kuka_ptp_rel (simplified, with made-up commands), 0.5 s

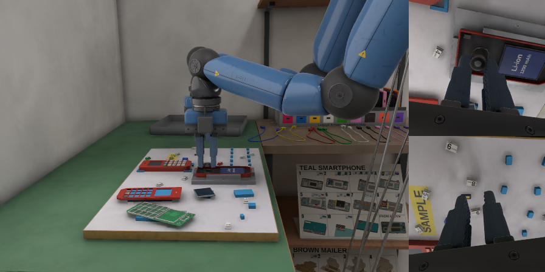R joints 4 13 95 0 -108 -108, 509 -241 67, 0 1 -100, -97 -24 0, 20. L joints -32 17 87 0 -105 123, 474 -25 62, 0 0 -100, -100 -3 0, 19. Torso joints 731. Base. Camera 384 833 322, 11 -97 -22, -99 -10 -3

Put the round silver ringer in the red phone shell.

R: PTP_REL {A1 0.01, A2 -0.03, A3 0.05, A4 0.02, A5 -0.02, A6 0.00}
L: PTP_REL {A1 -0.22, A2 -0.17, A3 -0.85, A4 0.04, A5 0.95, A6 0.08}
L: GRIP(14.9)
